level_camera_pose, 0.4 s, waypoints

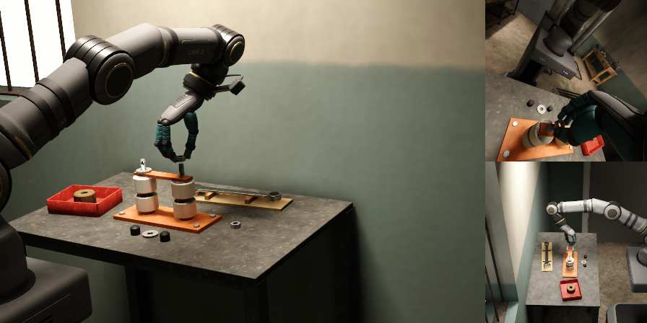R -139 385 1374, 0 100 0, -92 0 -40, 13, tips 13 26 104, 20 52 105, 5 52 105. Base. Camera 1319, -2 28 96, 100 6 0
R465596594500600500408500460013t500500500i500500500m500500500 B500500500

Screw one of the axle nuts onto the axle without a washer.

R465597593500600500408500460000t501505498i499497499m500497499
